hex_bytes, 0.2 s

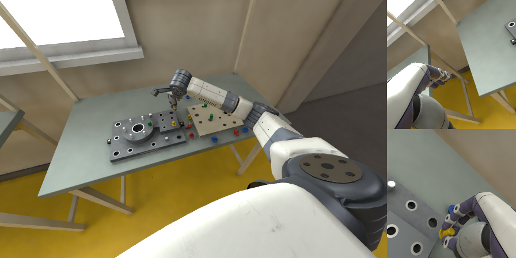R -100 458 533, 0 100 0, -39 0 92, 4, tips 15 38 124, 24 58 125, 6 57 125, -10 42 56, -22 41 51. L -504 216 19, 0 100 0, 47 0 -88, 96, tips 15 12 123, 21 -106 124, 4 -106 125, -13 -107 122, -28 -104 102. Base. Head -28 50. Camera 541, 0 77 64, 100 0 0

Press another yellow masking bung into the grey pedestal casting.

8AF72679A7F57F96B6FFF8008008008008008008027F380180480D7F3800800800800800800800800800000800800800800800800800800800800800800800800800800800800800800
